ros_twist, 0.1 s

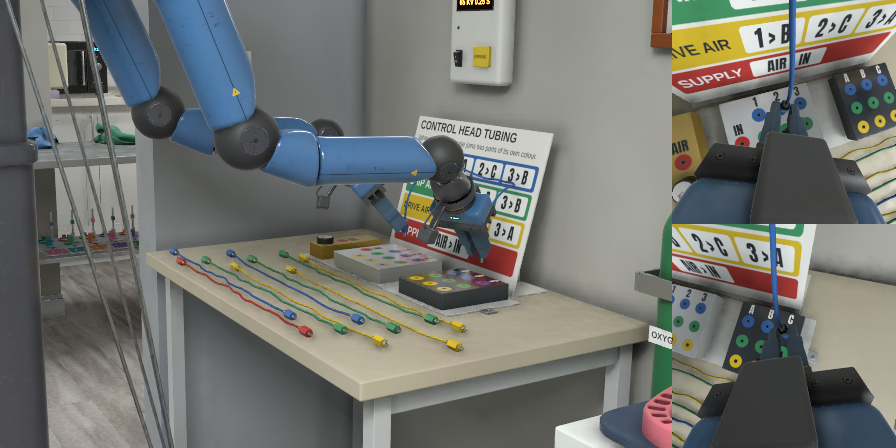R 644 -228 103, 59 28 -76, 42 -91 0, 14. L 645 29 102, 59 -28 -76, -43 -90 1, 14. Base. Camera -380 -1514 466, 49 85 -20, 87 -50 1

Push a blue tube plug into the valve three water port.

right_twist: {linear: {x: 0.006, y: -0.007, z: -0.087}, angular: {x: 0.00, y: 0.00, z: 0.00}}
right_gripper: {position: 0.000}
left_twist: {linear: {x: 0.003, y: -0.001, z: -0.087}, angular: {x: 0.00, y: -0.04, z: -0.02}}
left_gripper: {position: 0.000}
cmd_vel: {linear: {x: 0.000, y: 0.000}, angular: {z: 0.00}}
